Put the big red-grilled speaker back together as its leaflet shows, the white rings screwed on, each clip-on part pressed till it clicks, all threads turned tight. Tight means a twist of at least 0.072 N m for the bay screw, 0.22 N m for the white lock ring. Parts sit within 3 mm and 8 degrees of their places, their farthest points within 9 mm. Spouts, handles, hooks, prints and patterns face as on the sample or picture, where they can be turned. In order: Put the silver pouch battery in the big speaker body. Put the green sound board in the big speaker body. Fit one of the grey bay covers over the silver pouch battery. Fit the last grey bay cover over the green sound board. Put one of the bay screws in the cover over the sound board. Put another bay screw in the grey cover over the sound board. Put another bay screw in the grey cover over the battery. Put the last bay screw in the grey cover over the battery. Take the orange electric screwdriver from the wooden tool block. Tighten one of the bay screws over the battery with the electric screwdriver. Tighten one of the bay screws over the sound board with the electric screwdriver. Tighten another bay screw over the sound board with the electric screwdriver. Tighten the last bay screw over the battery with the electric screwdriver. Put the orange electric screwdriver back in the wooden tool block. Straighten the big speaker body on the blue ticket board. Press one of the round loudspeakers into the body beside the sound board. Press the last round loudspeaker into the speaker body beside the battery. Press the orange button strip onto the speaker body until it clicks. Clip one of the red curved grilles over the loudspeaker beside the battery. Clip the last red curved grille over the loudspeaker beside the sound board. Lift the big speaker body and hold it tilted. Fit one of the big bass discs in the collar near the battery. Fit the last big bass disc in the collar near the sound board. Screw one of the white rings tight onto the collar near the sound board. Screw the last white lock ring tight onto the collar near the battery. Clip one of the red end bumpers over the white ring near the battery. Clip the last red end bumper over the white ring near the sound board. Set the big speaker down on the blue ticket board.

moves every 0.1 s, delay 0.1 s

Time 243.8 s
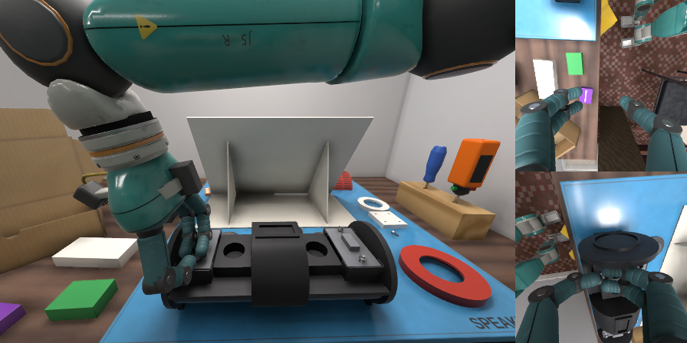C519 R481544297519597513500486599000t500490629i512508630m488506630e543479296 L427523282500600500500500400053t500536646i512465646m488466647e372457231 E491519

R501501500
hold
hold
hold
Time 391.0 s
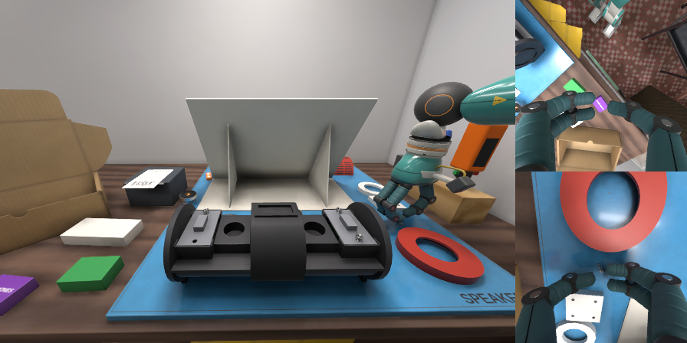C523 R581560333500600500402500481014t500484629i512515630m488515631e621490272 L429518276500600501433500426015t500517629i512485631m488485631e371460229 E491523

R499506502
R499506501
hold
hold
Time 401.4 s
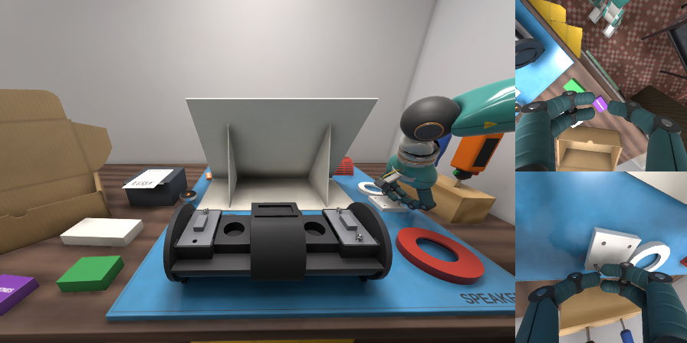C523 R593558348534587535465478591000t500490629i512508630m488506630e620483275 L429518276500600501433500426015t500517629i512485631m488485631e371460229 E491523

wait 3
R501501500
R502502500
hold
R501501500
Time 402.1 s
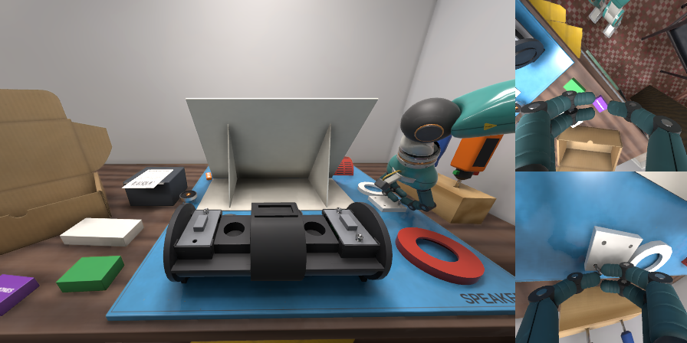C523 R593559348534587535465478591000t500490629i512508630m488506630e620484275 L429518276500600501433500426015t500517629i512485631m488485631e371460229 E491523

hold
hold
hold
R499500500502500498500
R499500500504500495500
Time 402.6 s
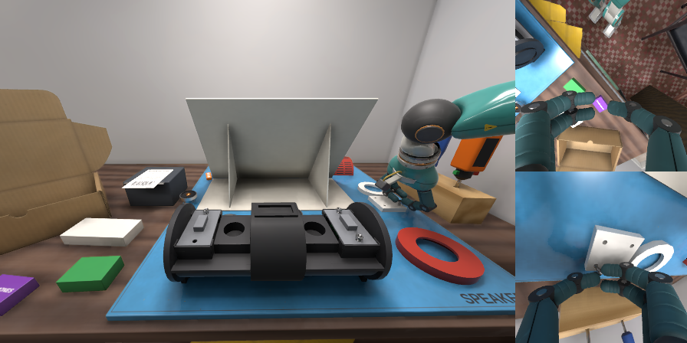C523 R593559348534587535465477591000t500490629i512508630m488506630e620484275 L429518276500600501433500426015t500517629i512485631m488485631e371460229 E491523

R499500499504501495500
R500499500504501495500
R500499500503500497500
hold
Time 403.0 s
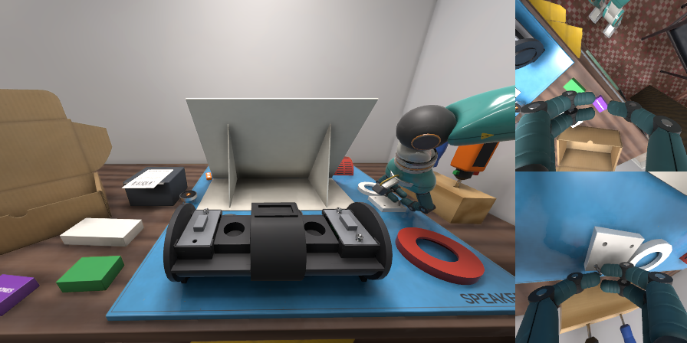C523 R593559348541582540463475590000t500490629i512508630m488506630e619485275 L429518276500600501433500426015t500517629i512485631m488485631e371460229 E491523

hold
R500501500502500497500
R500501499505500495500
R499500499506500495500
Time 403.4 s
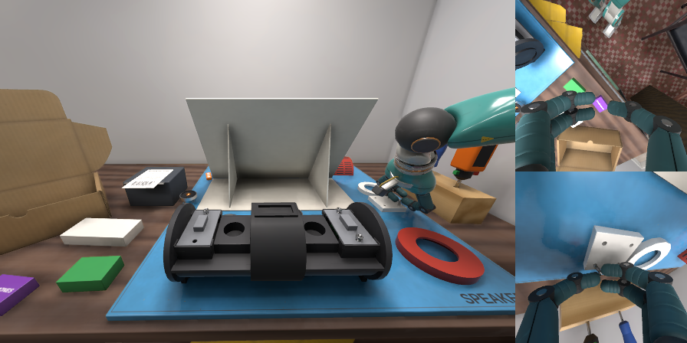C523 R593559348543580542462473589000t500490629i512508630m488506630e619486275 L429518276500600501433500426015t500517629i512485631m488485631e371460229 E491523

R499500499505500495500
R500500499503500497500
hold
hold
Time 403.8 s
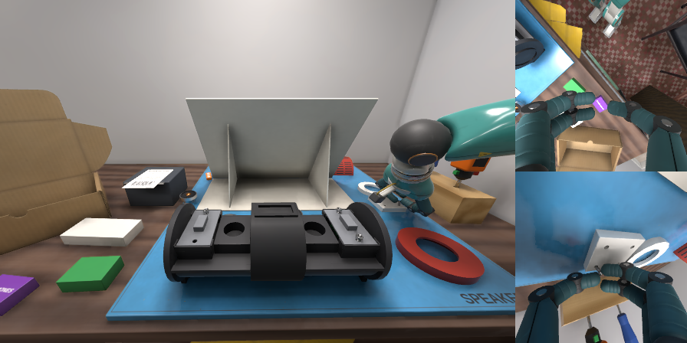C523 R593559348547575547461470587000t500490629i512508630m488506630e618487275 L429518276500600501433500426015t500517629i512485631m488485631e371460229 E491523

hold
R500500500502500497500
R499500500505500495500
R499501500506500494500
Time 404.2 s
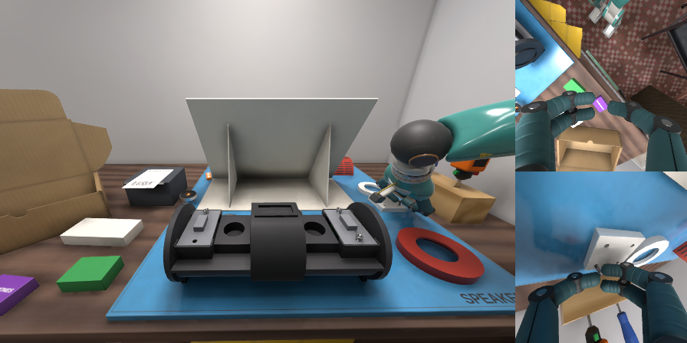C523 R593558348549572549460469586000t500490629i512508630m488506630e618488276 L429518276500600501433500426015t500517629i512485631m488485631e371460229 E491523

R499501500505499495500
R499500500503499497500
hold
hold
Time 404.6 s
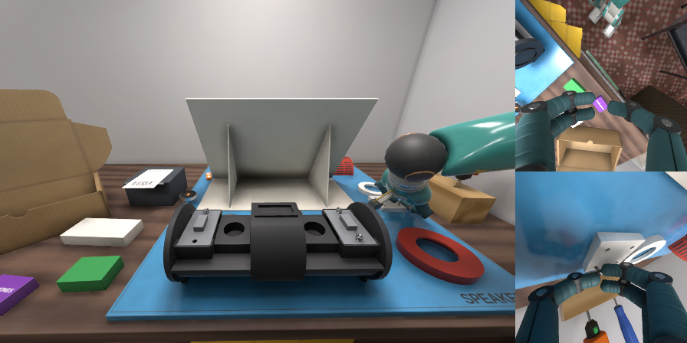C523 R593558348553566554457466584000t500490629i512508630m488506630e617489276 L429518276500600501433500426015t500517629i512485631m488485631e371460229 E491523

R500500499500501500500
R499500498
R499500498
hold
